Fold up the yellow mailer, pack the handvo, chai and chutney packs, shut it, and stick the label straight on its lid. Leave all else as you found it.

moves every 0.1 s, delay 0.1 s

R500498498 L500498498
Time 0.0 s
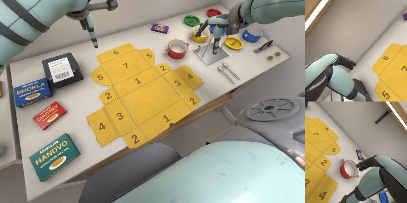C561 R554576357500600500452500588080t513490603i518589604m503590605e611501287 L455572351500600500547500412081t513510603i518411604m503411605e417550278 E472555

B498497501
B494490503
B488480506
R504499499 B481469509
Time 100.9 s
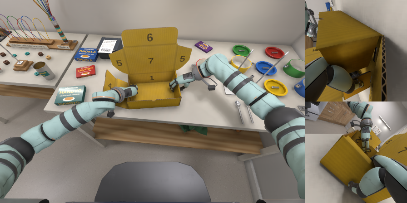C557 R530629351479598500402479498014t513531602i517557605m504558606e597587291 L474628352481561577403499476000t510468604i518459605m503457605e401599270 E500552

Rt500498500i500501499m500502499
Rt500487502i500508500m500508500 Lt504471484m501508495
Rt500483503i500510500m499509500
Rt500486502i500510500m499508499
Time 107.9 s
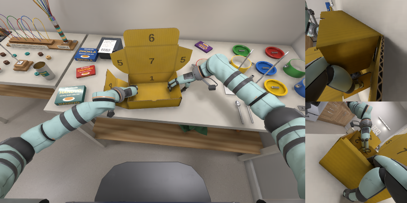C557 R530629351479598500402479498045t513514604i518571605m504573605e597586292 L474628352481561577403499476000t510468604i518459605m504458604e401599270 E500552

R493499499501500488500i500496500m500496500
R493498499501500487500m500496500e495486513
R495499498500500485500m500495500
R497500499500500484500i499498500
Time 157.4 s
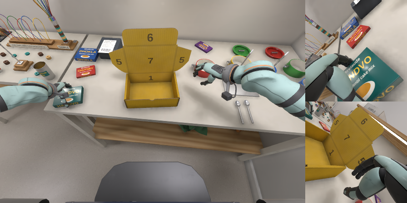C557 R549601345479594527442466574031t513518605i517561605m504561605e626574267 L398632343500600500523500403081t513517600i518406602m504409605e372554262 E500552

Lt501500500i500503501m500501500
L500499499t500495501i500508503m500502500
Lt500490503i500511505m500504501
Lt499488504i500510504m500506501
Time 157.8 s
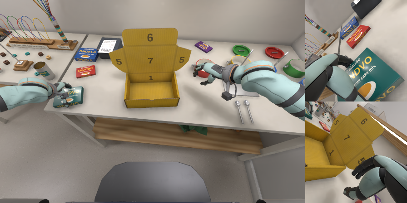C557 R549601345479594527442466574031t513518605i517561605m504561605e626574267 L398632343500600500523500403081t513516600i518408602m504410605e372554262 E500552

Lt499489503
Lt500489503i500511504m500506501
hold
Li499513504
Lt499491502i499512504
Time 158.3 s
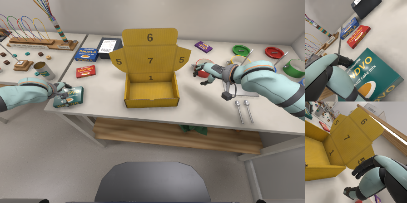C557 R549601346479594527442466574031t513518605i517561605m504561605e626574268 L398632343500600500523500403081t513514601i518407603m504411606e372554262 E500552

L500496499
L500492499
L500485500
L501478499
L505471499
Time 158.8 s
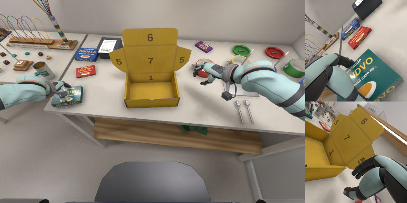C557 R549601345479594527442466574031t513518605i517561605m504561605e626574267 L398628343501600500523500403081t513513602i518408603m503411606e372551261 E500552

L509467499
L510465499
L510466500
L507478500
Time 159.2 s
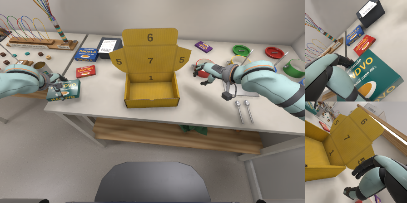C557 R549601345479594527442466574031t513518605i517561605m504561605e626574267 L402614343500600500524500403081t513513602i518408603m503411606e371544260 E500552

L502492499
hold
Lt498492502i500512504m501508501
hold
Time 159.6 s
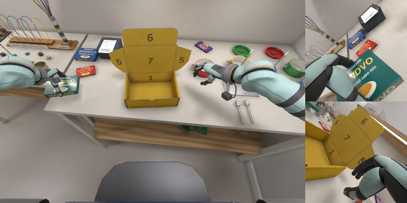C557 R549601345479594527442466574031t513518605i517561605m504561605e626574267 L403611343500600500523500403081t513513602i518408603m503411606e371543260 E500552

hold
L522496499
L543494499e507510520
L550493499e510512525
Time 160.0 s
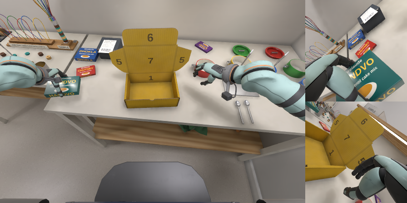C557 R549601345479594527442466574031t513518605i517561605m504561605e626574267 L409611343501600500524500403081t512514601i519408603m504411606e373545264 E500552

L550494499500501500500t500490502i498510503m500506500e513516527
L550494499500503500500e516516529
L550494498500504500500e518514530
L549494498500504500500e521513531
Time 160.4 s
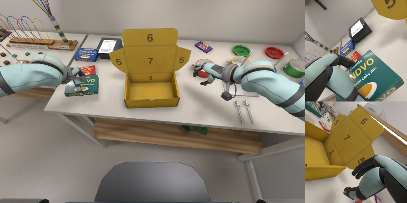C557 R549601345479594527442466574031t513518605i517561605m504561605e626574267 L428609344500600500522500402081t512514601i518408603m503411606e377550273 E500552

L549494499500504500500
L549494499500504500500
L549494499500503499500
L549494498500503499500
